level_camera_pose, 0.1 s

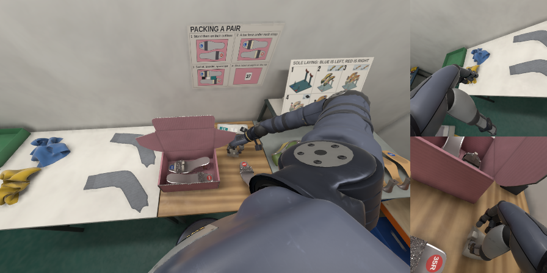R 171 707 416, -1 99 -11, -99 0 14, 20, tips 15 22 124, 15 71 126, 6 43 74, -10 41 66, -22 39 60. L -562 283 -30, 0 100 0, 56 0 -83, 96, tips 15 12 123, 21 -106 124, 4 -106 125, -13 -107 122, -28 -104 102. Base. Head -34 53. Camera 764, 0 80 60, 100 0 0
R543677354499599489401500514020t500500500i500500500m500500500r500500500l500500500 L359571242500600500556500417096t500500500i500500500m500500500r500500500l500500500 B500500500 E500500

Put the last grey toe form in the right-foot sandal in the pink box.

Ri500499500 L360571242500600500556500417096 E501500
